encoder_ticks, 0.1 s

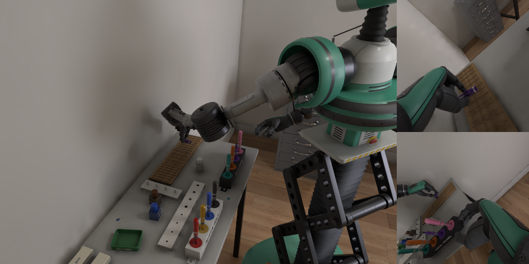R joints 66 34 -120 101 121 15 41, 333 93 104, -29 91 -29, 90 16 -40, 27, tips 15 26 124, 24 68 125, 6 67 125, -10 40 66, -22 39 60. L joints 25 58 -38 71 98 -47 -66, 488 398 62, 6 4 -100, -67 74 -1, 3, tips 15 -34 124, 16 -59 126, 7 -45 63, -10 -42 56, -22 -42 51. Torso joints 354. Base. Camera -600 816 840, 77 -35 -54, -41 -91 0
2802,2434,684,3201,3419,2219,2513,27,15,26,124,24,68,125,6,67,125,-10,40,66,-22,39,60,2337,2708,1618,2852,3166,1517,1301,3,15,-34,124,16,-59,126,7,-45,63,-10,-42,56,-22,-42,51,354,0,0,2048

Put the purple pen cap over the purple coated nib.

2802,2434,684,3200,3419,2219,2513,27,15,25,124,24,68,125,6,67,125,-10,40,66,-22,40,59,2241,2831,1624,3061,3079,1679,1407,0,16,-44,121,17,-48,123,7,-45,63,-11,-42,57,-22,-42,50,354,0,0,2048
